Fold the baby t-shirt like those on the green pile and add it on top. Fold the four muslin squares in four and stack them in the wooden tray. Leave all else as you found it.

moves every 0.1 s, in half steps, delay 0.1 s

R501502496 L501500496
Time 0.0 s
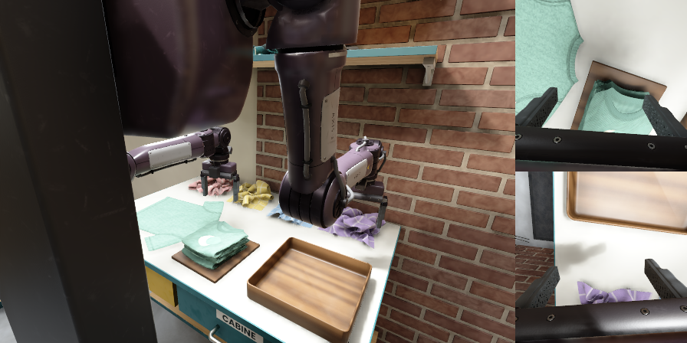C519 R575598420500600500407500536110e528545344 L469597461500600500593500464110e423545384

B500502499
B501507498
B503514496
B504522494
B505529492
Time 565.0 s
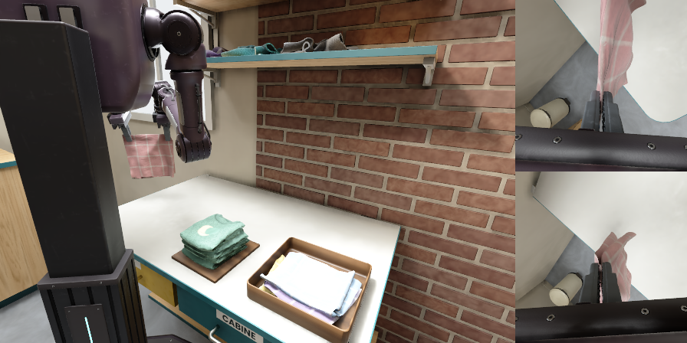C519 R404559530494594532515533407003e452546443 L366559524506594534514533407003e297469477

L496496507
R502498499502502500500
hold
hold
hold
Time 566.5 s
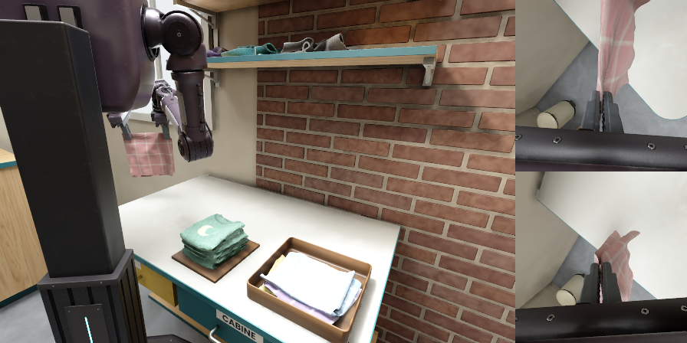C519 R404558530495594534511534407003e454545445 L365558526506594534511534406003e296468476

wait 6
L500498498500500500497
hold
hold
L500498498502500500504
hold
hold
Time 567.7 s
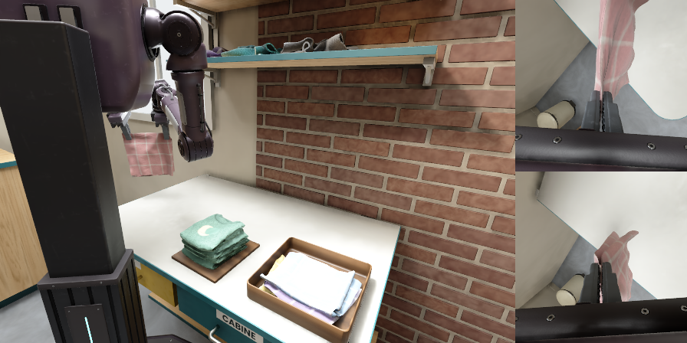C519 R403558530495594534511534407003e454545445 L365558526506594535511534407003e296468476

hold
hold
hold
hold
hold
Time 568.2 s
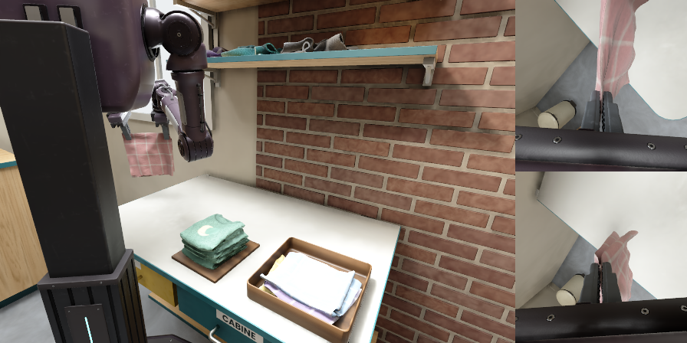C519 R404558530495594534511534407003e454545445 L365558526506593535511534407003e296469476

L503498497
hold
hold
hold
B499499499
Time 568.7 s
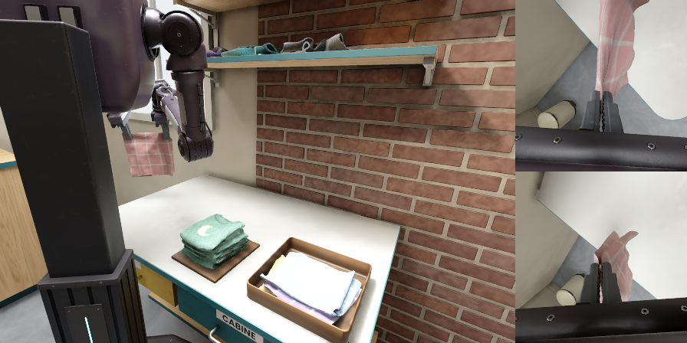C519 R404558530495594534511534407003e454545445 L365558526506593535511534407003e296469476

B497494494
B493486487
B488479480
B484472473
B481466467
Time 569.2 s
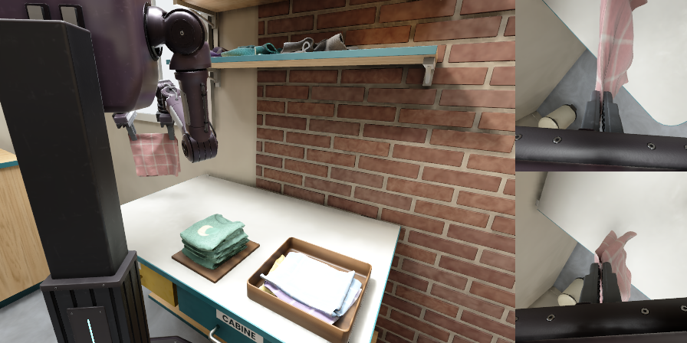C519 R413558528497594534508534406003e461545440 L374559525508593535508534406003e304468478

R505498495 L505496495500500502500 B477460461
L500498498 B474455457
B472451452
B469447448
B467445445
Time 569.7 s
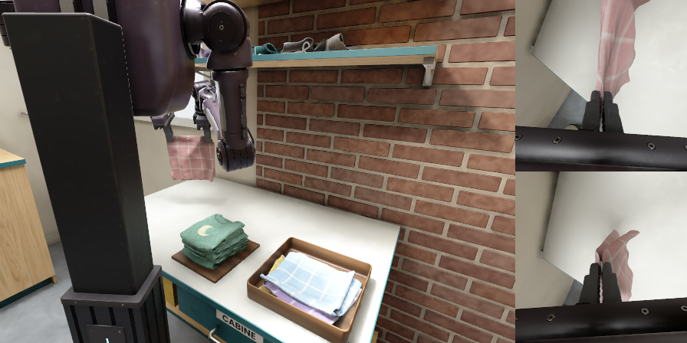C519 R456558513502594534493534406003e489545419 L418558516513594533493534406003e341468480

B466443444
B465442443
B465440444
B464438447
B465442444
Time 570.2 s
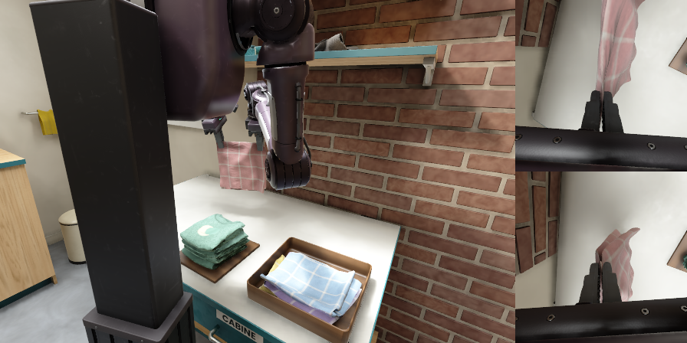C519 R509559485510594532473533410003e523546380 L472560496520594528473533410003e392468474

B465445442
B468450447
B474454453
B478459459
B481466466
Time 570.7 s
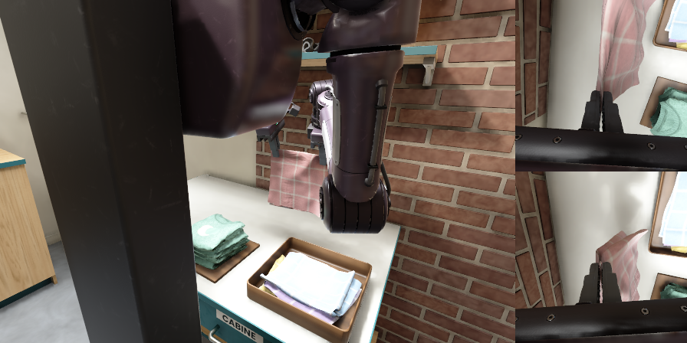C519 R556558438516594531455535418003e544546338 L522557456525593525454534418003e444468458

B483472471
B486477477
B490483483
B495489490
hold
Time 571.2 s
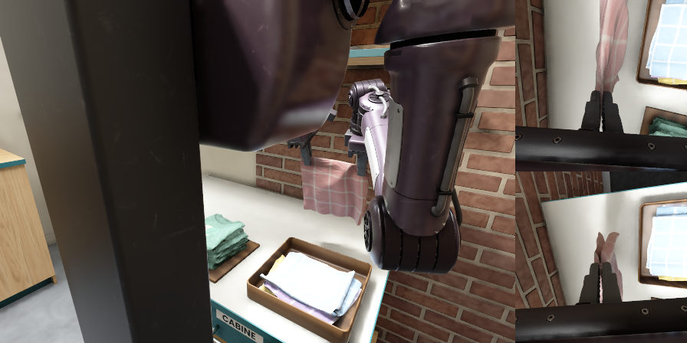C519 R573557415519594529447535423003e552546316 L541557437528593522446535423003e464468446

hold
hold
hold
hold
hold
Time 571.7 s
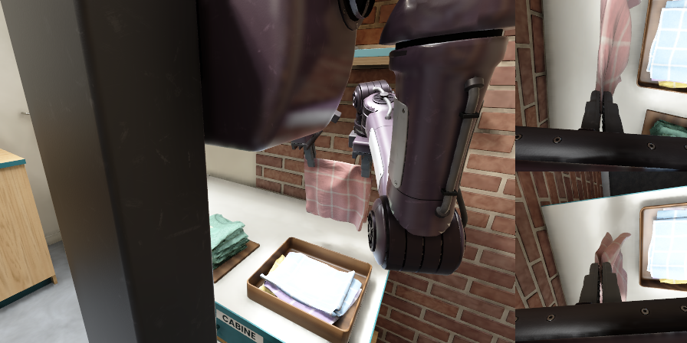C519 R575558416520594528446534423003e553546315 L543558438528594521446534423003e466468445

hold
hold
hold
hold
R502502492500500500500 L501498494
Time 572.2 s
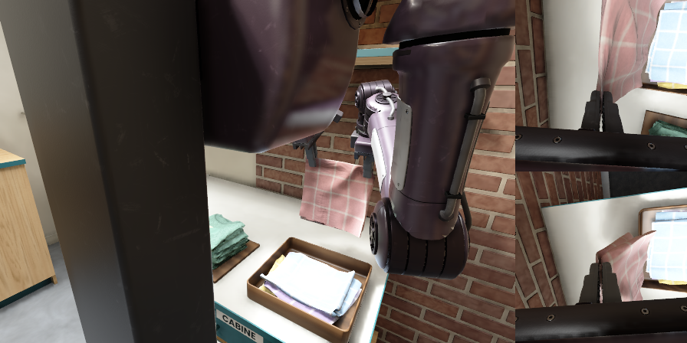C519 R575558415519594528446534423003e553546314 L543558437528594522446534423003e466468445

L502498490
L504500493
hold
hold
hold
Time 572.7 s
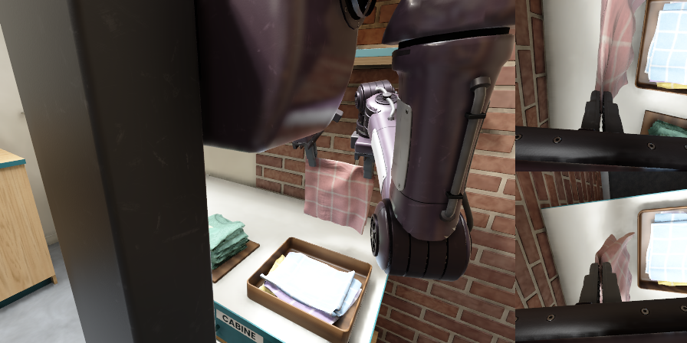C519 R576558414520594528446535423003e553546314 L543557436528594522446534423003e467468445

hold
hold
hold
R503500497
hold
